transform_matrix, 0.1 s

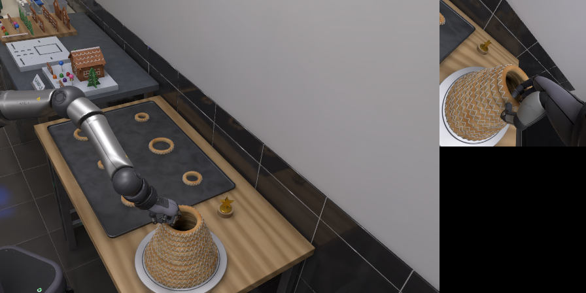R 42 -754 167, 0 0 -100, 50 -86 0, 5, tips 15 26 91, 16 49 92, 6 38 53, -9 36 47. Base. Camera -652 -1095 1022, 77 23 -60, 35 -93 9
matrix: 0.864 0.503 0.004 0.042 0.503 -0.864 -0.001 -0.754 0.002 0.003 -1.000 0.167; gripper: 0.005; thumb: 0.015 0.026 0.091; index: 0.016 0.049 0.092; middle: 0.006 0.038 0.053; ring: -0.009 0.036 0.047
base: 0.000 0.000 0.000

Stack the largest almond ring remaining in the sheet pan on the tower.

matrix: 0.864 0.503 0.004 0.042 0.503 -0.864 -0.002 -0.753 0.002 0.003 -1.000 0.180; gripper: 0.007; thumb: 0.015 0.024 0.091; index: 0.015 0.051 0.092
